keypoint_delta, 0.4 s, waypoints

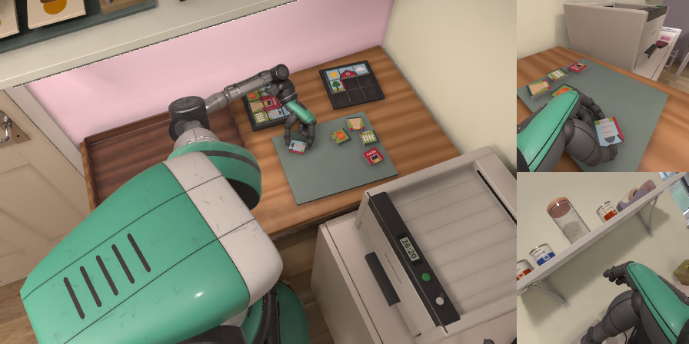R 364 718 48, 57 15 81, 81 -26 -52, 96, tips 15 -12 123, 21 106 124, 4 106 125, -13 107 122, -28 104 102. L 47 1071 706, -18 79 -58, -95 0 30, 31, tips 15 -14 124, 15 -75 126, 6 -45 63, -10 -43 56, -22 -42 51. Base. Camera 1096, -6 87 49, 100 7 0

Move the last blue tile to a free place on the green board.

R500500500t500500500 L500482500490499502512499496t500507500i500490500m500501506r500504504l501502505 B500500500
